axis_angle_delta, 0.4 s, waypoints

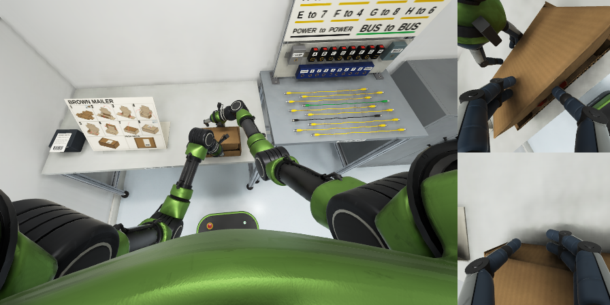R 665 39 841, 24 33 -91, 5 -94 -33, 40, tips 0 -29 145, 12 28 146, -12 27 146. L 514 28 893, 59 -2 -81, -68 -55 -49, 60, tips 0 38 146, 12 -36 146, -12 -41 147. Base. Camera 94 -5 1678, 42 -4 -91, -8 -100 0

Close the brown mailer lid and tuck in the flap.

right position: 0.0 0.0 -0.1; rotation: 0.53 -0.30 -0.79 0.3; gripper: 4.0; thumb: 0.0 0.0 0.0; index: 0.0 0.1 -0.1; middle: 0.0 0.0 0.0
left position: -2.4 0.2 -2.1; rotation: 0.01 1.00 0.04 6.9; gripper: 4.8; thumb: 0.0 -0.7 -0.1; index: 0.0 0.4 0.0; middle: 0.0 0.7 0.0
base: 0.0 0.0 0.0
